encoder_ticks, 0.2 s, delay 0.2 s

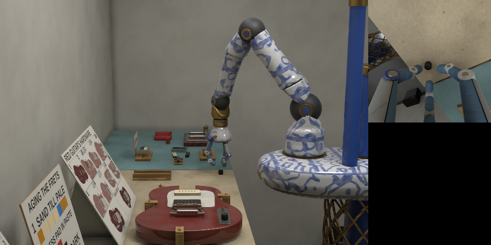R joints 11 30 -26 129 29 27 -1, 354 -194 49, 0 0 -100, 52 -86 0, 36, tips 0 -26 146, 23 13 146, -23 13 146. Torso joints 590. Base. Camera 484 1850 600, 1 -98 -19, -100 -1 -1
2170,2391,1755,3511,2377,2353,2041,36,0,-26,146,23,13,146,-23,13,146,590,0,0,2048

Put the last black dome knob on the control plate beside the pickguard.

2173,2397,1761,3514,2384,2346,2041,36,0,-26,147,23,13,147,-23,13,147,590,0,0,2048
